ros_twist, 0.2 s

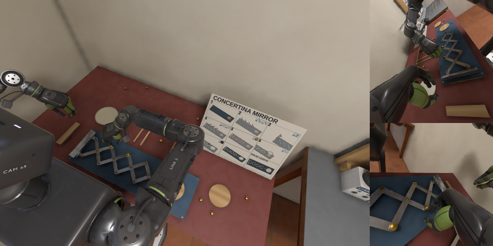R 299 134 55, -3 3 -100, -59 81 4, 10, tips 15 29 124, 15 64 125, 7 43 74, -10 40 66, -22 39 59. L 294 359 160, 1 0 -100, -35 94 -1, 22, tips 15 -29 124, 24 -65 125, 6 -66 125, -10 -40 66, -22 -39 60. Base. Camera 77 -300 838, 52 18 -84, 41 -91 6

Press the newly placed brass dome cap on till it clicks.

right_twist: {linear: {x: -0.001, y: 0.001, z: -0.025}, angular: {x: 0.00, y: 0.00, z: 0.00}}
right_gripper: {position: 0.010}
right_thumb: {thumb_x: 0.000, thumb_y: 0.000, thumb_z: 0.000}
right_index: {index_x: 0.000, index_y: 0.000, index_z: 0.000}
right_middle: {middle_x: 0.000, middle_y: 0.000, middle_z: 0.000}
right_ring: {ring_x: 0.000, ring_y: 0.000, ring_z: 0.000}
right_little: {little_x: 0.000, little_y: 0.000, little_z: 0.000}
left_twist: {linear: {x: 0.000, y: 0.000, z: 0.000}, angular: {x: 0.00, y: 0.00, z: 0.00}}
left_gripper: {position: 0.022}
left_thumb: {thumb_x: 0.000, thumb_y: 0.000, thumb_z: 0.000}
left_index: {index_x: 0.000, index_y: 0.000, index_z: 0.000}
left_middle: {middle_x: 0.000, middle_y: 0.000, middle_z: 0.000}
left_ring: {ring_x: 0.000, ring_y: 0.000, ring_z: 0.000}
left_little: {little_x: 0.000, little_y: 0.000, little_z: 0.000}
cmd_vel: {linear: {x: 0.000, y: 0.000}, angular: {z: 0.00}}
